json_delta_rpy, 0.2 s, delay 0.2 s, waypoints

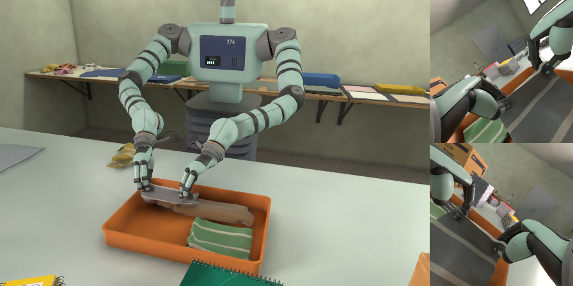R 672 -55 86, 31 25 -92, 94 8 34, 0, tips 13 39 101, 17 50 105, 3 48 104. L 672 51 84, 32 -25 -91, -94 7 -34, 0, tips 16 -38 102, 18 -50 106, 5 -47 104. Base. Camera 1253 263 470, -90 -22 -37, -25 97 3

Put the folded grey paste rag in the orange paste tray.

{"right": {"position": {"x": 0.4, "y": 0.2, "z": 1.4}, "rotation": {"roll": 0.4, "pitch": 0.8, "yaw": 0.0}, "thumb": {"thumb_x": 4.6, "thumb_y": 25.5, "thumb_z": -15.9}, "index": {"index_x": -0.9, "index_y": -22.7, "index_z": -11.3}, "middle": {"middle_x": 0.8, "middle_y": -10.8, "middle_z": -5.5}}, "left": {"position": {"x": 1.4, "y": 0.3, "z": 0.0}, "rotation": {"roll": 0.0, "pitch": 0.1, "yaw": 0.0}, "thumb": {"thumb_x": 1.9, "thumb_y": -26.4, "thumb_z": -16.2}, "index": {"index_x": -2.0, "index_y": 25.2, "index_z": -13.3}, "middle": {"middle_x": -1.2, "middle_y": 10.3, "middle_z": -5.4}}, "base": {"forward": 0.0, "left": 0.1, "turn_left": 0.0}}
